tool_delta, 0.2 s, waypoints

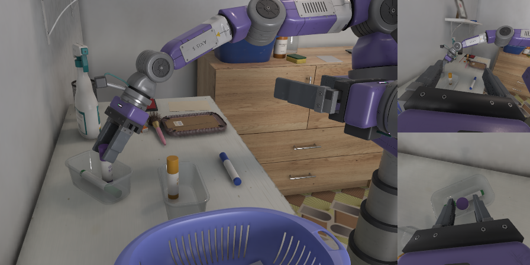R -206 377 708, -49 79 -38, -60 1 80, 43. L 161 157 503, -58 7 81, 81 12 57, 94. Camera 463, 1 42 91, 100 -1 0

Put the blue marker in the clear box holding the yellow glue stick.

R502500495 L497502505
